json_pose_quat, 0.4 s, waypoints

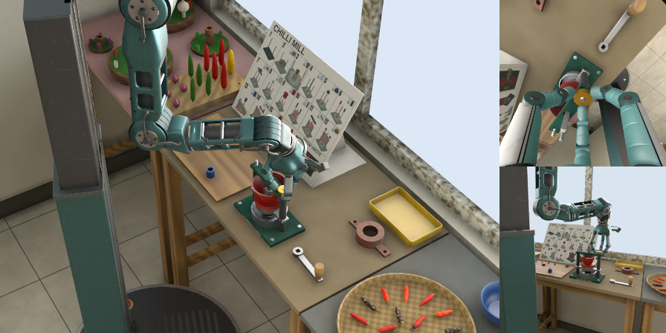R 364 -27 164, -3 7 -100, -90 -43 0, 29, tips 0 -23 151, 20 11 152, -20 11 153. Base. Camera 38 -1448 1590, 12 72 -68, 99 -17 0
{"arm": {"position": [0.364, -0.027, 0.164], "rotation": [0.022, -0.846, 0.532, 0.031], "gripper": 0.029, "thumb": [0.000, -0.023, 0.151], "index": [0.020, 0.011, 0.152], "middle": [-0.020, 0.011, 0.153]}, "base": [0.000, 0.000, 0.000]}

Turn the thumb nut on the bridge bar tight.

{"arm": {"position": [0.364, -0.027, 0.163], "rotation": [0.032, -0.988, 0.152, 0.018], "gripper": 0.027, "thumb": [0.000, -0.021, 0.152], "index": [0.017, 0.009, 0.153], "middle": [-0.019, 0.012, 0.152]}, "base": [0.000, 0.000, 0.001]}
